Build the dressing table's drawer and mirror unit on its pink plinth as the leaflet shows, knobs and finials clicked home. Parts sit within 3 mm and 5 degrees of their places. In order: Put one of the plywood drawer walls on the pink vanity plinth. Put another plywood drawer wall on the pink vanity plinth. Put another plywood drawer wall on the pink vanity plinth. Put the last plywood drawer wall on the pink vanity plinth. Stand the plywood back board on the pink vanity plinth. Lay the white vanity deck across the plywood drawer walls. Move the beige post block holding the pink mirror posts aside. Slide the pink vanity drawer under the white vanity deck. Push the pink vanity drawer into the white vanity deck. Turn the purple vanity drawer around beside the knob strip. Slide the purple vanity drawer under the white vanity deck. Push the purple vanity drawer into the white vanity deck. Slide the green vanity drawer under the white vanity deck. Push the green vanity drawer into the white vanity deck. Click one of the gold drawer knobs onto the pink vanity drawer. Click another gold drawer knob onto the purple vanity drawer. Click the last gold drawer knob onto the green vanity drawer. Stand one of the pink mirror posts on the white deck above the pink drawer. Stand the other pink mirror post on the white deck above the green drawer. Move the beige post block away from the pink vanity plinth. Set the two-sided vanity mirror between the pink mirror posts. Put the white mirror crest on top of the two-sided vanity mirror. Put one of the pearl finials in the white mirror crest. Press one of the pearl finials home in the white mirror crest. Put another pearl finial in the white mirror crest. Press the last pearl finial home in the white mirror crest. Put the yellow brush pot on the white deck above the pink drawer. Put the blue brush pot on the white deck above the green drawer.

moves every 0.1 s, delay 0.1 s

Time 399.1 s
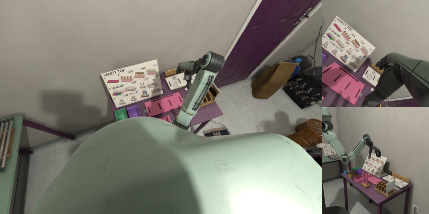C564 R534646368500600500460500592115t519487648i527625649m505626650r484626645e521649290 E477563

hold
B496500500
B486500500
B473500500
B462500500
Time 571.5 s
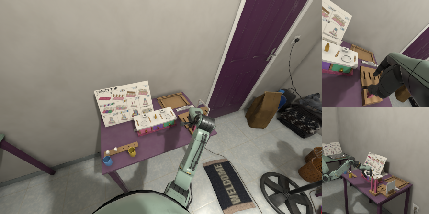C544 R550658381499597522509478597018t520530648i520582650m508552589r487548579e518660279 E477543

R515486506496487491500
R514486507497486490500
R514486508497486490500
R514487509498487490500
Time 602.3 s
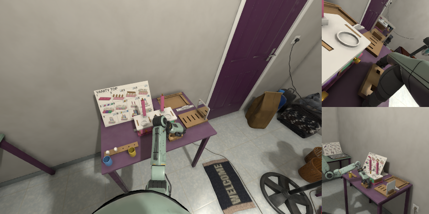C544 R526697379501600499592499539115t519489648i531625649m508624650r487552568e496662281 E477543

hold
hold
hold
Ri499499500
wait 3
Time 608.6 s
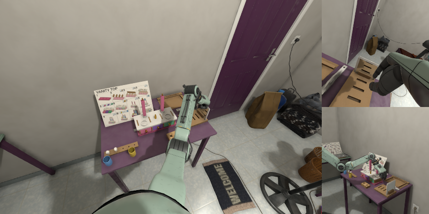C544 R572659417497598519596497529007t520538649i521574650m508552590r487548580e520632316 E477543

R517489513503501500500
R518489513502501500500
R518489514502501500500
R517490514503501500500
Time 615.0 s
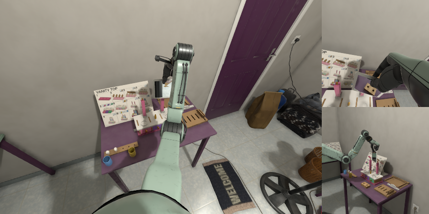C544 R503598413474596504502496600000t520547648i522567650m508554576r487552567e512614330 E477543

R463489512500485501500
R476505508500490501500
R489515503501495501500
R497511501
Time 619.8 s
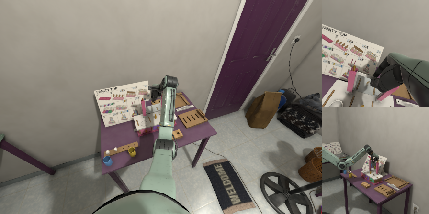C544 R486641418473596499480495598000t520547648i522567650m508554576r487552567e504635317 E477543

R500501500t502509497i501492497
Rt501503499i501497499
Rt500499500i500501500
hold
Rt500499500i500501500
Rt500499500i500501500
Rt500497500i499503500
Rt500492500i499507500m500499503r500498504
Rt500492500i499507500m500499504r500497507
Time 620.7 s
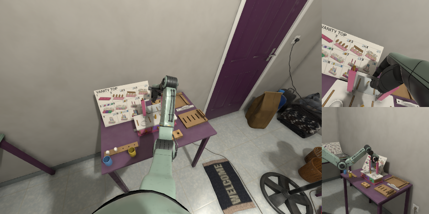C544 R486642418473596499480495598000t519544648i522569650m508554576r487552567e504635317 E477543

Rm500499509r500497508
Rm500500506r500499507
Rm500501505r500500505
R500497500m500500503r500500503
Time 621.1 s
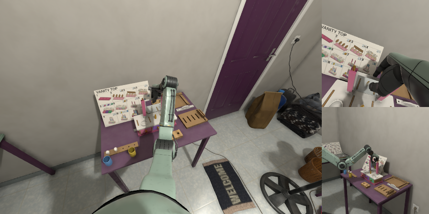C544 R486642418473596499480495598009t519536648i521576650m508553584r487548576e504635317 E477543

R500489500m500500503r500500502
R500479499t500501500i500499500m500499504
R502472497500500499500t500502500
R507474494500500498500t501506499i501495499m500500499r500500499
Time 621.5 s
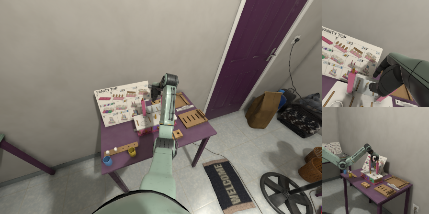C544 R486637417473596500481495598009t519536648i521576650m508553588r487548579e504633318 E477543

R519490485501499496500t500499500i500501500m499500500r500500501
R530510476502499493500t500503499i500497499r500500499
R535522474502500492500t499498501i499501501r500500501
R536526477502500491500t500501500i500499500r499500500
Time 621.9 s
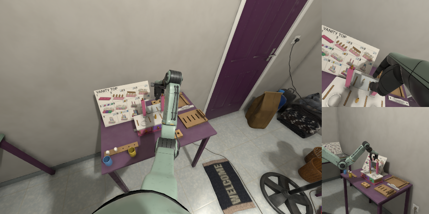C544 R494632411479598502480494598006t520539648i521574649m508552589r487548579e507634317 E477543

R536530487502499491500t501506499i501495499m500500497r500500498
R536532500502499490500t500499500i500501500m500500501r500500501
R533530515503500490500r500500501
R529528526503500491500r500500501
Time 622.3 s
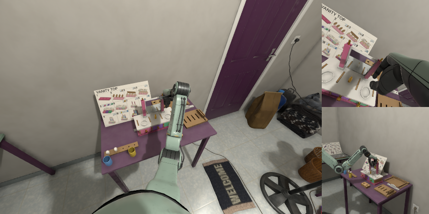C544 R511645406493600506478493597001t520542648i522571649m507552588r486548579e511643308 E477543

R525526532503500491500
R522523534503500492500
R516518528503500494500
R511513520503500495500
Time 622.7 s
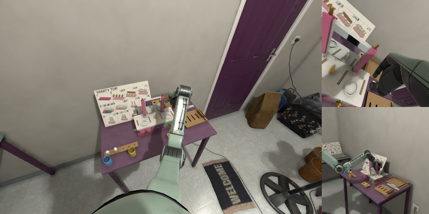C544 R523656419505599509477492597007t519538648i521575650m507552590r486548580e513639311 E477543

R505506510
R501501503
hold
hold
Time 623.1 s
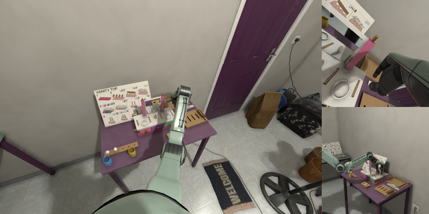C544 R527660425509599511476491597007t519538648i521575650m507552590r486548580e514637313 E477543

B504500500
B515500500
B529500500
B539500500
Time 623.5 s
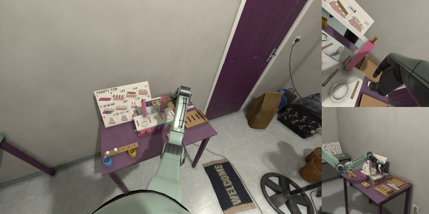C544 R526659425509599512477490597007t519538648i521575650m507552590r486548580e513638314 E477544

B543500500
B540500500
B531500500
B516500500
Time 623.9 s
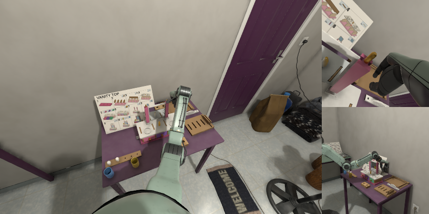C544 R527660424510599511477491597007t519538648i521575650m507552590r486548580e514638311 E477543

hold
hold
hold
hold
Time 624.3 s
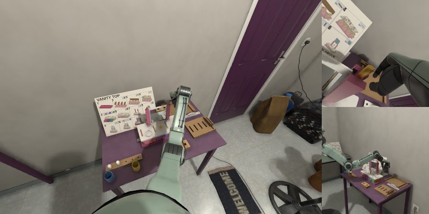C544 R526660425509599512477491597007t519538648i521575650m507552590r486548580e513638313 E477543

R501503502
R511507502501500497500
R522513503503500494500
R532522506504500491500
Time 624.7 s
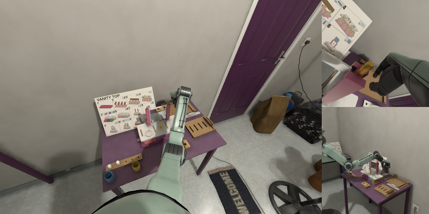C544 R529661425511599512476491597007t519538648i521575650m507552590r486548580e514638312 E477543

R539528508504500489500
R542529509504500488500
R543529508505499488500
R543528508506499488500
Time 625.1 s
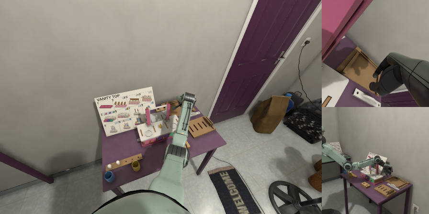C544 R545672429526595517475489596007t519538648i521575650m507552590r486548580e518638311 E477543

R540528507505500488500
R533522506504500490500
R523516505504500493500
R512507503503500496500
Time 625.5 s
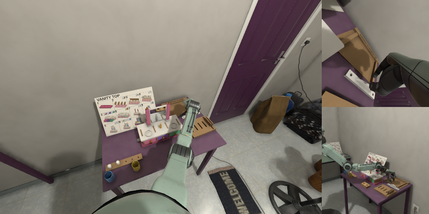C544 R563684432541588523472488595007t519538648i521575650m507552590r486548580e522637311 E477543

R504501500501500498500
R500499500
hold
R499501500
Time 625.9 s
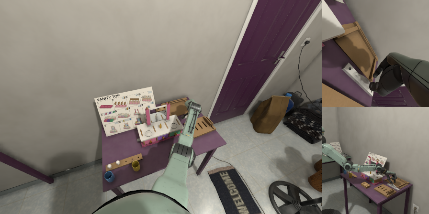C544 R567686433544586525472487595007t519538648i521575650m507552590r486548580e523636311 E477543

R500507500
R499513500
R499516499
R500515499t500501500i500499500
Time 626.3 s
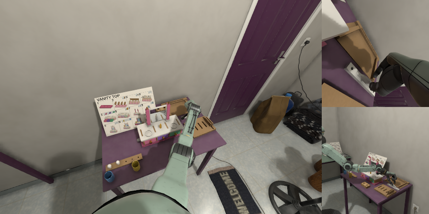C544 R566689433544586525472487595007t519538648i521575650m507552590r486548580e523636311 E477543

R500510500t500504500i500496500
R500503500
Rt500504500i500496500
Rt500504500i501496500
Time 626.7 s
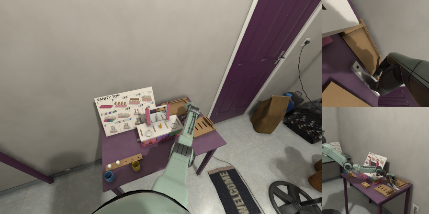C544 R566693433544586525472487595002t520541648i521572650m507552590r486548580e523636311 E477543

R500500500t500504500i501496500
Rt500504500i501496500
Rt500500499i500499500
Rt500504498i500496498m500500498r500500499
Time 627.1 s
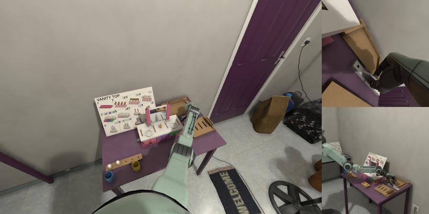C544 R566693433544586525472487595000t520544649i522568651m507552590r486548580e523636311 E477543

Rt501508497i501492497m501499496r500500496
Rt501510498i501491497
Rm500500496r500500496
Rm500500496r500500497
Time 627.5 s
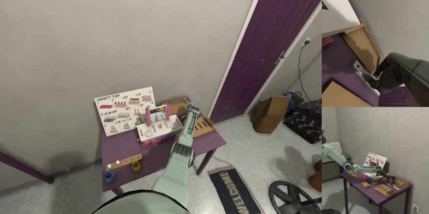C544 R566694433544586525472487595000t520545648i522567650m508552587r486548576e523636311 E477543

R500498500t501508497m500500496r500500497
R500491500m500500496r500501497
R499482500
R497471499m500500496r500501497
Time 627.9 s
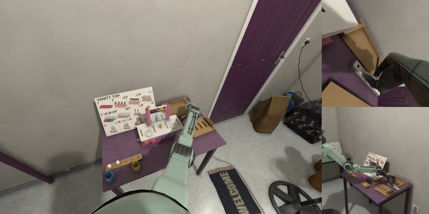C544 R566692433544586525472487595000t519545648i522567650m508552582r486549572e523636311 E477543

R493462498
R485458496m500501497r500501497
R476458493
R467462490
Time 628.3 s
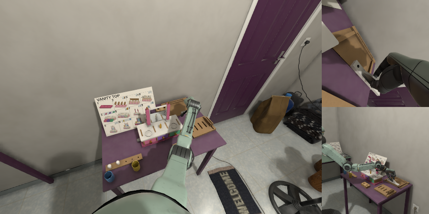C544 R563676432544586526471486595000t519545648i522567650m508552578r486550569e521639309 E477543

R462466489m500501498r500501499
R460469488
R459469488
R459470488
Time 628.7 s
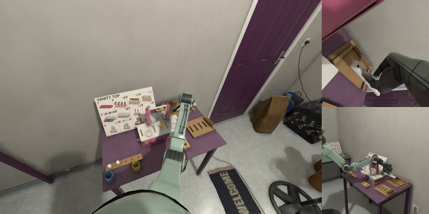C544 R547661427544586526471486595000t519545648i522567650m508554576r486551567e514643307 E477543

R459469488
R459469488
R459470488
R459470488
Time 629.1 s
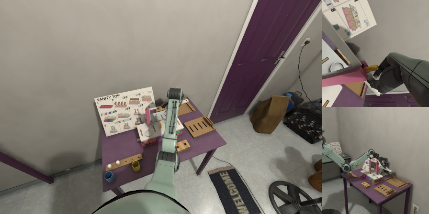C544 R529647422544586526471486595000t519545648i522567650m508554575r486551567e506645307 E477543

R459469487
R461469483
R464469479
R467469474498500500500
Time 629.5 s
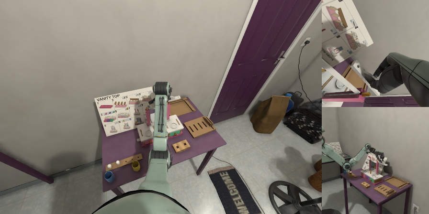C544 R512634415544586526472486595000t519545648i522567650m508554575r486551567e498644309 E477543

R471470470
R474474467
R477481467
R484498477
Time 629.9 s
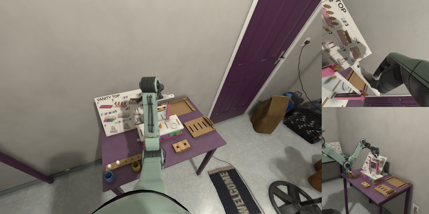C544 R499621402544586525471487595000t519545648i522567650m508554575r486551567e490643310 E477543

R492513489
R498513497
hold
hold
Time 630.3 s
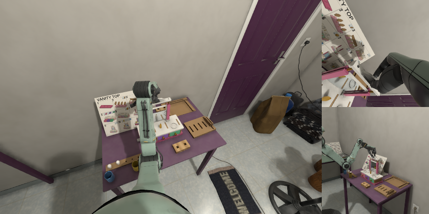C544 R494623396544586525472487595000t519545648i522567650m508554575r486551567e488646306 E477543

hold
hold
R501500499
R501501497501500500500
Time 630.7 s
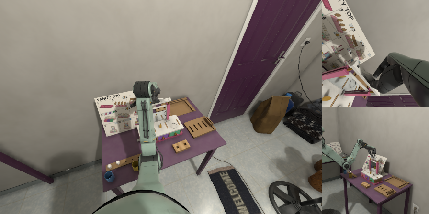C544 R494623396544586524472488595000t519545648i522567650m508554575r486551567e488646306 E477543

R501503498
R500505499
R500506500
R500507500
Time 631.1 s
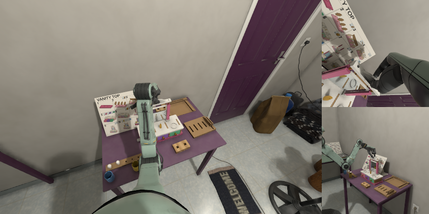C544 R495625395544586525472487595000t519545648i522567650m508554575r486551567e488647304 E477543

R500508500
R500508500
R500510500
R500512499
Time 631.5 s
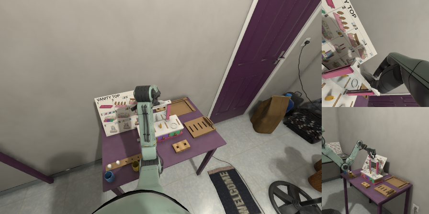C544 R495628395544586525472487595000t519545648i522567650m508554575r486551567e488649302 E477543

R500508499
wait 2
Rt501506499i501493498
Rt500502499i500498499
Rt500499500i500501500
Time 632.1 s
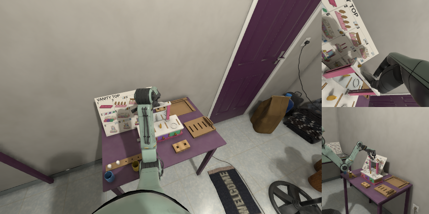C544 R495631395544586525472487595000t519545648i522568650m508554575r486551567e488650300 E477543

hold
Rt500499500
Ri500501500
Rt500497500i499503500
Rt501493500i499508500m500498503r500499503
Ri499507500m500499505r500499506
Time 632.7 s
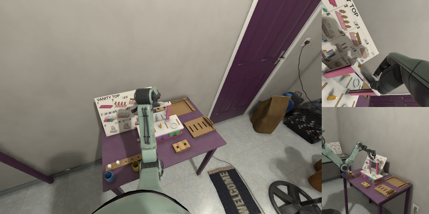C544 R495631395544586525472487595000t519543648i522570650m508554575r486551567e488650300 E477543

Rm500499510r500499506
Rr500499507
Rt500499501m500500504r500499506
R500498500t500497501i500501500m500500503r500499505
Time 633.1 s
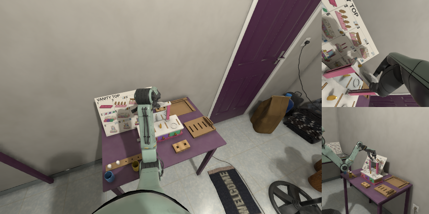C544 R495631395544586525472487595009t519537648i521577650m508552585r486550575e488650300 E477543

R500488500t500494500i499505500
R497480499t500495500m500500503
R481488493499501499500m500501502
R464502486499502498500
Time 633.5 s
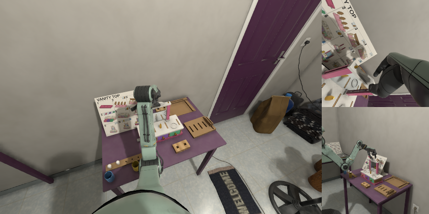C544 R494626395544586525472487595016t519531649i520581650m508552588r486549579e488648303 E477543

R453508481499502498500
R450509478499503498500
R450510478498503498500
R450513480498503498500
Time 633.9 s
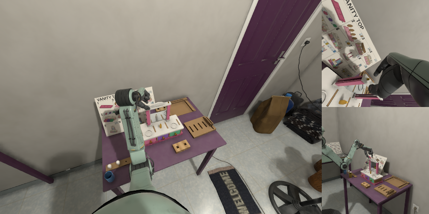C544 R476628387547585523475489596018t519530649i520582650m508553589r486549579e477650298 E477543

R453521481499503498500
R458530483499503499500
R469539487499502499500
R481545492
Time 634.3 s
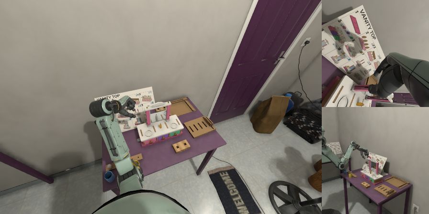C544 R455637378550584519479491597018t519530649i520582650m508553589r486549579e466653289 E477543

R491540496499500500500
R498530498
R500516499
R500505500
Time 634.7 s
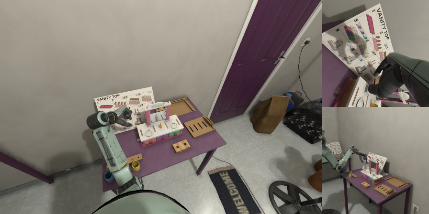C544 R450654376552584517480492598018t519530649i520582650m508553589r486549579e468658280 E477543

hold
hold
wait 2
B497500500
B487500500
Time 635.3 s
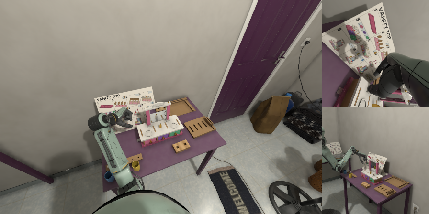C544 R450656376551584517480492598018t519530649i520582650m508553589r486549579e469658280 E477543

B473500500
B462500500
B454500500
B450500499
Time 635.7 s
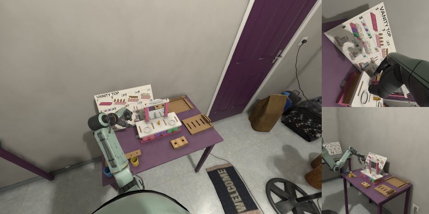C544 R450656375551584517480493598018t519530649i520582650m508553589r486549579e469658279 E477543

B451500499
B457500500
B466500500
B478500500
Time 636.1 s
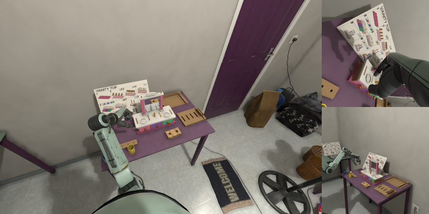C544 R450655376551584518480492598018t519530649i520582650m508553589r486549579e469659280 E477544

hold
hold
hold
hold
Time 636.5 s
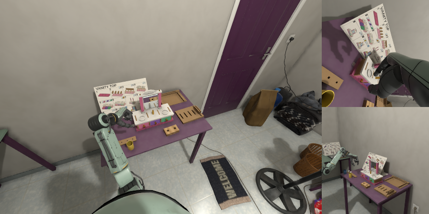C544 R450655376551584518479492598018t519530649i520582650m508553589r486549579e469659280 E477544

hold
R490506495
R479515491499501499500
R469521487499502498500
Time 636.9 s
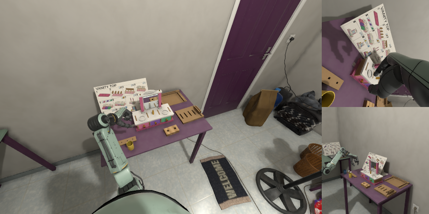C544 R448657375551584517480492598018t519530649i520582650m508553589r486549579e468659279 E477543

R463524484499502499500
R460526482499502499500
R460527482499503499500
R460527482499503499500
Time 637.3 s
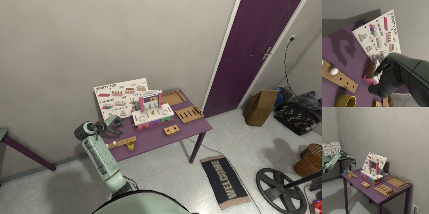C544 R433667368554583514483494598018t519530649i520582650m508553589r486549579e463658275 E477543

R460527482499502499500
R461526483499502499500
R463524484
R470520487499501500500
